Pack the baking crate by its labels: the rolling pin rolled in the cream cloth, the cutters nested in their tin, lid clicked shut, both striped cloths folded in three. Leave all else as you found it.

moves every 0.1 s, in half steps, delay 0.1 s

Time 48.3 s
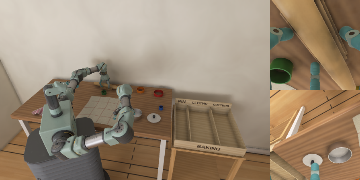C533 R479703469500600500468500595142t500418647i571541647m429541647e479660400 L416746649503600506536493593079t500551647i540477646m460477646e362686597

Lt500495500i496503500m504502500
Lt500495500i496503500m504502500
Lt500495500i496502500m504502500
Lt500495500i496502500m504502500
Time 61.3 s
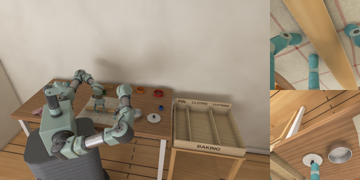C533 R479703469500600500468500595142t500418647i571541647m429541647e479660400 L418747547499600501518500598061t500559647i527483646m480485646e370684596

Lt500500499i510495500
Lt500496500
Lt500494500m497499499
Lt500494500
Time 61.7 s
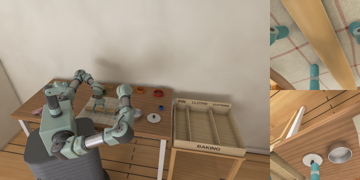C533 R479703469500600500468500595142t500418647i571541647m429541647e479660400 L418747546499600501518500598098t500564646i546473647m454472647e370684596

Lt500494500
Lt500494500
hold
hold
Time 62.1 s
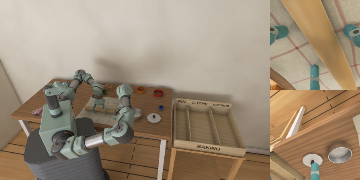C533 R479703469500600500468500595142t500418647i571541647m429541647e479660400 L418747546499600501518500598093t500556646i546473647m453472646e370684596

L499482498
L499466498
L500446498
L500434498
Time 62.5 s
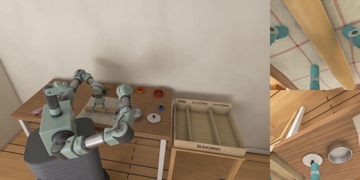C533 R479703469500600500468500595142t500418647i571541647m429541647e479660400 L418744547499600501518500598093t500555646i546473647m453472646e370683596

L504426501
L507424504
L511424507e502460492
L511426507
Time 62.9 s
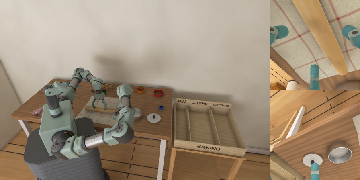C533 R479703469500600500468500595142t500418647i571541647m429541647e479660400 L419734547499600501518499598093t500555646i546473647m453472646e370678596

L509438504
L506454501
hold
L500488498
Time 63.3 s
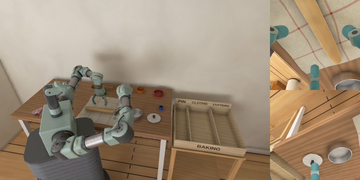C533 R479703469500600500468500595142t500418647i571541647m429541647e479660400 L421723548499600501518500598093t500555646i546473647m453472646e370673595

hold
hold
B500500502
B501498508
B501496518
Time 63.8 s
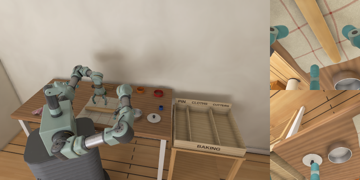C533 R479703469500600500468500595142t500418647i571541647m429541647e479660400 L421722548499600501518500598093t500555646i546473647m453472646e370672594

B502493528
B503491538
L499496498 B504489547
B504488556
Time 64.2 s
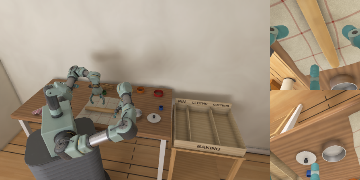C533 R479702476500600500460500592142t500418647i571541647m429541647e483660406 L414722550499600501509500600093t500555646i546473647m453472646e362672592

B505486564
B506485571
B506483577
B506482581
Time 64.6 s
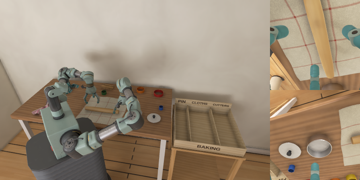C533 R476703491500600500444500583142t500418647i571541647m429541647e493660422 L399722553499600500491500600093t500555646i546473647m453472646e341672585

B507481585
B507481588
L500498498 B507481589
B507481590
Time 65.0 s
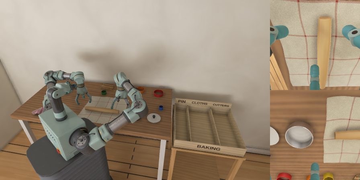C533 R471702507500600500428500570142t500418647i571541647m429541647e502660446 L383722552499600500471500596093t500555646i546473647m453472646e316672570

B508480589
B508481587
B507481583
B506483578
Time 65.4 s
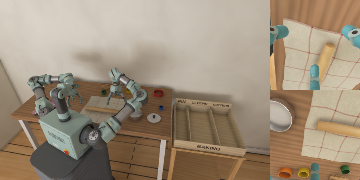C533 R458703527500600500412500548142t500418647i571541647m429541647e504660473 L361722546499600500446500584093t500555646i546473647m453472646e295672547

B506484573
B505486567
B505487560
B504488551
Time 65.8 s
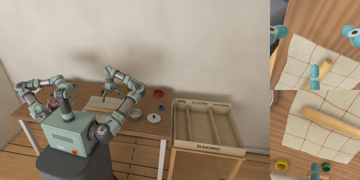C533 R446703538500600500404500529142t500418647i571541647m429541647e501660495 L347722538499600499431500572093t500555646i546473647m453472646e281672525

B503490542
B502493533
B502495523
B501497513
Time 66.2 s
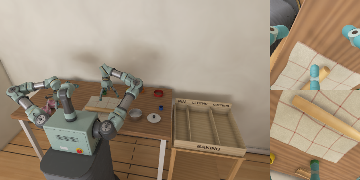C533 R438703543500600500402500519142t500418647i571541647m429541647e498660508 L340722532499600499423499564093t500555646i546473647m453472646e275672511

hold
hold
hold
R502504492500492500500t500508500i493496500m507496500 L509500496500506500500t500493500i493504500m507505500
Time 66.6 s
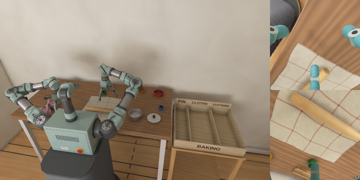C533 R437703544500600500401500517142t500418647i571541647m429541647e497660511 L339722531499600499422500563093t500555646i546473647m453472646e274672508

R503512486500484500500t500512500i490494500m510494500 L519504496500512500500t500489500i490506500m510507500
R505522481500472500500t500511500i491495500m509495500 L530510495500520500500t500490500i490506500m510506500
R504528476500466500500t500508499i491495499m509495499 L536512494500526500500t500489500i490506500m510506500
R504530474500462500500t500506500i491495500m509495500 L541514493500528500500t500489500i490506500m510505500
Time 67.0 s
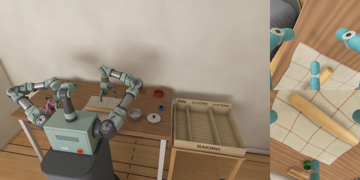C533 R437705542500600500400500507123t500431647i560535647m440535647e498661511 L342724531499600499427500568070t500544646i537479647m463479646e276672510

R503532472500462500500t500505500i491495500m509495500 L541514493500530500500t500497499i496502499m504502499
R503530472500460500500t500506500i490494500m510494500 L541514491500530498500t500490497i486508495m514508496
R503530472500460500500t500507500i490494500m510494500 L541514493500530498500t500499500i498501500m502501500
R504530472500460502500t500508500i490494500m510494500 L543514494500530498500t500491498i489507497m511506497
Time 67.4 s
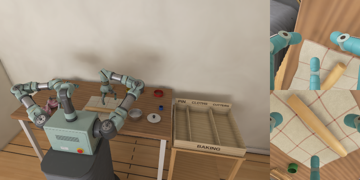C533 R437711538500600500401500484099t500438647i548528647m452528647e500664510 L349726530499600499440500580045t500533645i525485644m474485645e280671515

R504532472500462502500t500508500i490494500m510494500 L543514494500530500500t500500502i504498502m496498502
R504532472500462500500t500508500i490494500m510494500 L543514494500528500500t500496500i496502499m504503499
R504532472500460500500t500508500i490494500m510494500 L541514491500528500500t500503502i506496502m494497502
R503532472500460500500t500508500i491495500m509495500 L541514493500528498500
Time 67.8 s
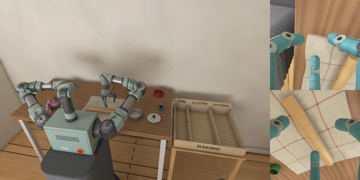C533 R438716534500600500406500465077t500447647i538522647m462522647e503667510 L355729530499600499453500588042t500531646i524486645m476486645e286671521

R502530474500460500500t500512500i495497500m505497500 L541514493500530498500
R503530472500462500500t500512500i496498500m504498500 L541514493500530498500t500501500
R502530474500462500500t500505500 L541514493500530500500
R504532472500462500500t500505498i490495497m510495497 L541514493500530500500
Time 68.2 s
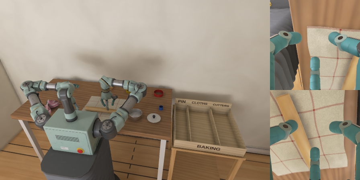C533 R438722529500600500419500441054t500462647i529517647m471517647e505670510 L362732529499600500471500596049t500533647i528484646m472484646e292671526

R504532472500460500500t500504500i500500499m501500500 L543514494500530500500
R504532472500460500500t500506499i495497498m505497498 L541514493500530498500e544496525
R503530472500460500500t500511497i490494496m510494496 L541514493500528498500e542498524
R500530473500460500500t500500501i503502502m496502501 L541514493500528498500
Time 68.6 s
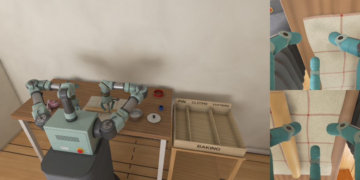C533 R439727525500600500433500426045t500467646i525515645m475515646e507673509 L369735528499600500486500599050t500533647i528483646m472484646e299671532

R502530474500460500500i507504502 L541514493500528498500
R502532474500462500500t500495502 L541514493500530500500
R503532472500462500500 L538516495502530500500
R503532472500462500500 L536518494502530500500
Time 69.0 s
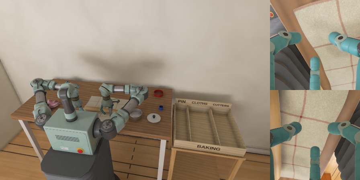C533 R439734521500600500454500411049t500467647i528516646m472516647e508676509 L376738527500600500505500600050t500533647i528483646m472484646e307671536

R502532474500462502500 L532522493500526498500
R502536476500466500500 L528528494500518498500
R501542480500472500500 L522532495
R500548484500482500500 L517538496
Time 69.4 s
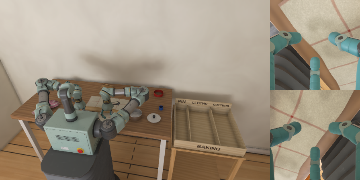C533 R440740517500600500474500403050t500467647i528517646m472517647e509679509 L382742527500600500520500598050t500533647i528483646m472484646e313673539

R499552487 L514540495500500500500
R498546489 L511534496
R500534492 L507524496
R499518494 L503512497
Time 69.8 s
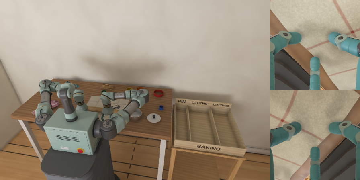C533 R439748515500600500480500402050t500467647i528517646m472517647e509684510 L384749526500600500520500598050t500533647i528483646m472484646e317677542

R499506496
hold
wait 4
R499496498 L499498498
hold
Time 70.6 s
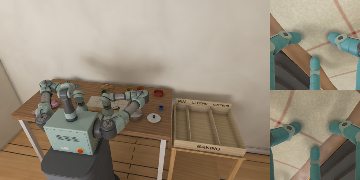C533 R439750514500600500480500402050t500467647i528517646m472517647e509686510 L385750526500600500520500598050t500533647i528483646m472484646e318679542

hold
R500500498 L498500500
R500502500 L500502500
R500504500 L500506500
R500504500 L500506500
hold
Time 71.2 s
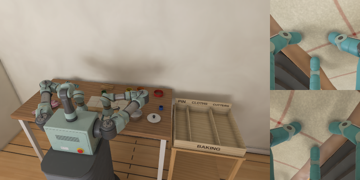C533 R439750515500600500480500402050t500467647i528517646m472517647e509687510 L384751526500600500520500598050t500533647i528483646m472484646e317679542

hold
R500500498
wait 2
Rt500505500i497498500m504497500 Lt500495500i497502500m504502500
hold
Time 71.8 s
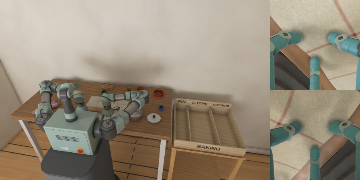C533 R439751515499600500480500402050t500467647i528517646m471517647e509687510 L384751527500600500520500598050t500533647i528483646m471484646e317679542

Rt500505500i497498500m504497500 Lt500495500
Rt500505500i497498501m505498500 Lt500495500i497502500m504502500
Rt500505500i497498501m505498500 Lt500495500i497502501
Rt500505500i496498500m506498500 Lt500494500i497502501m504502500
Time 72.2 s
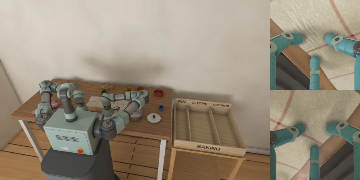C533 R439751515499600500480500402042t500473647i525515646m473515647e509687510 L384751527500600500520500598043t500528647i525485646m473484647e317679542

Rt500505500i495497500m506497500 Lt500494500i496503500m505503500
Rt500505500i495497500m502500499 Lt500494500i496503500
Rt500505500i495497500 Lt500494500i496503500m501500500
Rt500505500i495497500 Lt500494499i496502500
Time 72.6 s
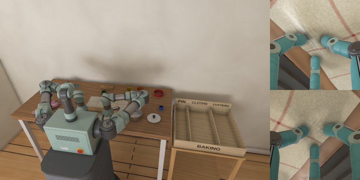C533 R439751515499600500480500402033t500480647i520512647m474514648e509687510 L384751526501600500520500598034t500520647i521488647m473485647e317679542

Rt500505500i495497500 Lt500494500i496502500
Rt500505500i495497500m502500500 Lt500495500i496502500
Rt500505500i495497500 Lt500495500i496502500
Rt500505500i495497500 Lt500494500i496502500
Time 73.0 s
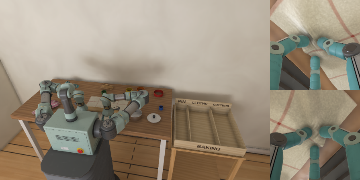C533 R439751515499600500480500402023t500487647i514508647m473514647e509687510 L384751527501600500520500598026t500513647i516491647m473485647e317679542

Rt500506500i495497500 Lt500494500i496503500
Rt500506500i495497500 Lt500494500i496503500
Rt500506500i495497500 Lt500494499i496503500
Rt500507499i495497499 Lt500493499i495503499
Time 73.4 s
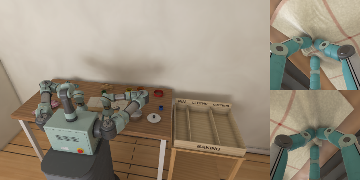C533 R439751515499600500480500402016t500492647i509505647m473515647e509687510 L384751527501600500520500598019t500507647i512493647m473485647e317679542

Rt500504498i497498498m503499499 Li495503499
Rt500513493i485491491m514492495 Lt500497500i495503500
Rt500521487i475485482m524486488 Lt500500499i495503500
Rt500526482i469481474m527484483 Li495504499
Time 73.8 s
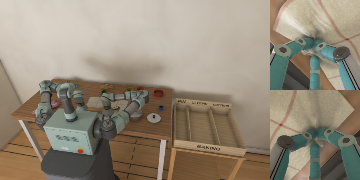C533 R439751515500600500480500402007t500495647i507507647m483510644e509687510 L384751527500600500520500598013t500503648i508494647m473485647e317679542

Ri470479474m518490488 Lt500493497i494505496m507504498
Rt500521486i475480477m513493492 Lt500484491i484510488m519510492
Lt500476485i475515479m527515485
Lt500475483i473518476m523513486
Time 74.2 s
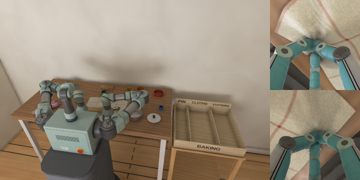C533 R439751515500600500480500402000t500500645i501508646m491504640e509687510 L384751527500600500520500598002t500502646i505493647m486492643e317679542

Rm514493491 Lm513508492
Rt500521485i476477476
Li474522477
hold
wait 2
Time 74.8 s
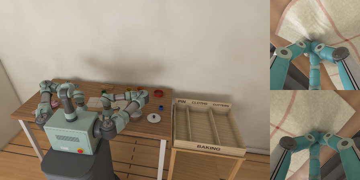C533 R439751515500600500480500402000t500500645i501510646m491504640e509687510 L384751527500600500520500598000t500500646i503491646m492495640e317679542

R500490500 L500494498
R500484502 L500486500
R499476504 L501480502i474522476
R500476502 L501476502m512507492
R500474502 L501476502
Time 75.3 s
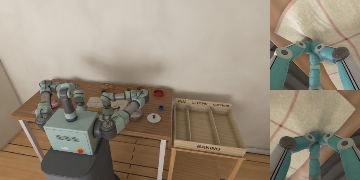C533 R439749515500600500480500402000t500500645i501510646m491504640e509686510 L384750527500600500520500598000t500500646i503491646m492495640e317678542

R501476502 L500476502
R501476502t500519485 L500476502
R501478502 L501476502
R500482500t500516488i479479480m511494494 L502482500t500481485
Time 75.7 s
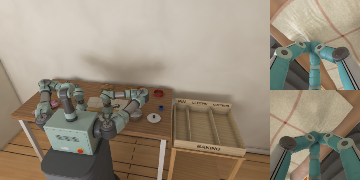C533 R440745516500600500480500402000t500499645i501509646m491504640e509683509 L384745528500600500520500598000t500500646i503491646m492495640e317676541

R500490500t500510493i486484488m504499499
Rt500504497i494489495m496504503 Lt500484487i477520479m509505494
Rt500496501i504495501m494505506 Lt500490492i485515487m502500499
Rt500496501m494505506 Lt500497496i493510494m494496503
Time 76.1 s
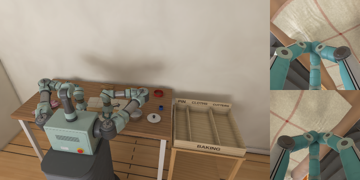C533 R440744516500600500480500402000t500497646i502508646m489505642e509682509 L385744528500600500520500598000t500501645i503492646m491496639e317674541

Rt500488500i510504500m500501503 L499498498t500500498i496504497m490493505
R503498497500504500500t500485499i516507500m495504501 L495498497500496500500t500509501i505499500m487491506
R508498494500508500500t500477500i522511500m488507500 L491498496500490500500t500524502i521490502m483490504
R514498491500512500500t500474500i524511500m481511500 L485498492500482500500t500531501i530484501m482489502
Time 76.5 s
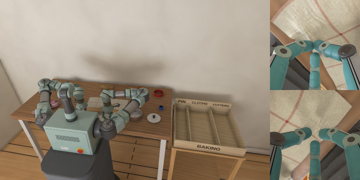C533 R440744516500600500479500402021t500482646i514511647m483510646e509682509 L384744528500600500519500598012t500509646i507493646m480489645e317674541

R517500488500516500500t500480500i518509500m483510500 L481500492500478500500t500529500i526486500m486492501
R520500486500518500500t500489500m489506500 L480500489500474500500i516493499
R520500486500518500500i505502500 L480500489500474500500
R521498489500518500500 L480498489500474500500t500502500i502500500
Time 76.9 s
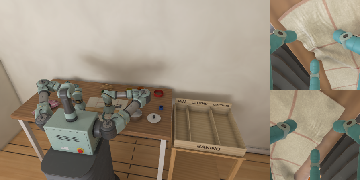C533 R443744514500600500470500405065t500459646i535521647m465520646e512683507 L381744527500600500506500600066t500541647i535478647m465479646e314676540

R521498489500518500500 L478498491500474500500
R521500489500518500500t500501500i500499500 L478500491500474500500t500499500
R520500486500518498500 L478500491500474500500
R520500486500518498500 L480500489500476500500i499501500
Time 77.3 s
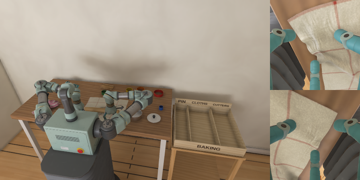C533 R447744513499600500460500408067t500459646i536521647m464521646e516684504 L378744525500600500491500600068t500542647i536478647m464479646e310677539

R520500486500518500500 L479500491500474500500
R517502490500516500500 L481502492500476500500
R514506491500514500500 L483506492500478500500e485502492
R510510494 L489510493e493504496
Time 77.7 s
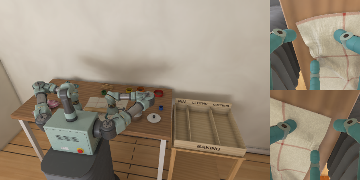C533 R449744511500600500452500413066t500459646i536520647m464521646e519685501 L375745524500600500478500597067t500542647i535479647m464479646e306678537

R505516495 L493514494
R503514497 L497514497
R500512498 L499512498
hold
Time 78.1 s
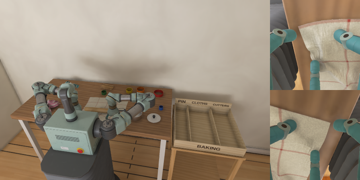C533 R451747511500600500448500414066t500459646i536520647m464521646e520687500 L373747524500600500472500596067t500542647i535479647m464479646e305679537

hold
R499498498
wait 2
R500502498 L500502498
R500506500 L500506498
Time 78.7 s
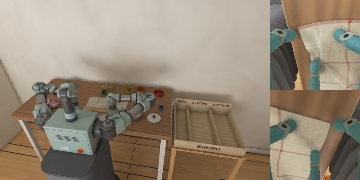C533 R451748511500600500449500414066t500459646i536520647m464521646e520687500 L373748524500600500472500596067t500542647i535479647m464479646e305680537

R500510500 L500510498
R498512501 L500512500
R498512500 L500512500
R498510500 L500510498
